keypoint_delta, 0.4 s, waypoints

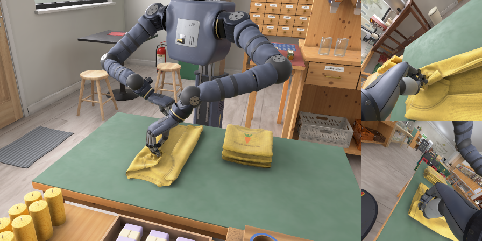R -24 549 1180, 29 95 -9, 91 -30 -27, 0, tips 16 48 120, 17 60 126, 4 54 124, -13 52 122, -28 54 109. L -58 531 885, 0 100 -9, 100 0 9, 0, tips 16 -61 116, 26 -54 125, 4 -52 125, -13 -48 122, -27 -50 109. Base. Camera 583, 1 43 91, 100 -3 0

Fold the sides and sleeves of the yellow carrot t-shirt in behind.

R501506499t504523487i503479492m500494496r500500500l500500500 L507512497499501501499501500t503488492i494517491m501508496r500500500l500500500 B500500500
